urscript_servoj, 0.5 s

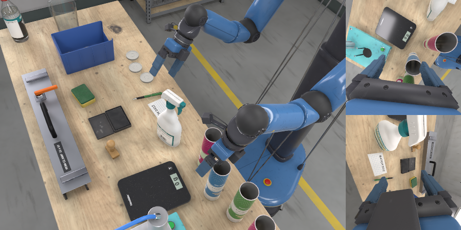R joints -4 20 107 4 -93 -96, 639 -163 1147, 55 10 -83, 81 16 56, 94. L joints 4 39 83 9 -108 106, 676 220 1153, 23 -13 -96, -94 -28 -18, 94. Torso joints 831. Camera 1016 523 1955, -32 -50 -80, -88 47 5
servoj([-0.0684, 0.3575, 1.8672, 0.0620, -1.6297, -1.6680]) # right
rq_move(0) # right
servoj([0.0617, 0.6736, 1.4459, 0.1545, -1.8914, 1.8473]) # left
rq_move(0) # left
set_torso([0.831])

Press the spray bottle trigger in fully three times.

servoj([-0.1561, 0.2067, 2.0194, 0.0648, -1.4685, -0.9669]) # right
servoj([0.0611, 0.6725, 1.4499, 0.1544, -1.8938, 1.8483]) # left
